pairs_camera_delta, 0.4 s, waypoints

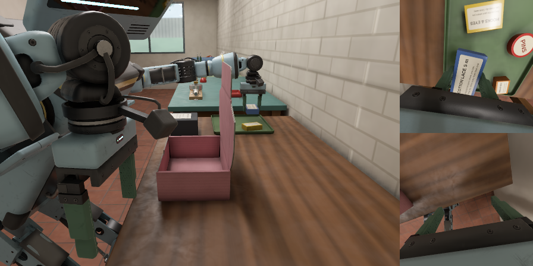R -117 107 349, 1 95 32, -14 32 -94, 110. L 241 -113 1235, 1 95 32, -100 -1 6, 54. Base. Camera 358, -1 -95 -32

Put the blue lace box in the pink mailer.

R: position x=+0 y=+0 z=+0 | L: position x=-49 y=-20 z=-69 rotation rx=+0.3 ry=-0.6 rz=+0.2 grip=-3
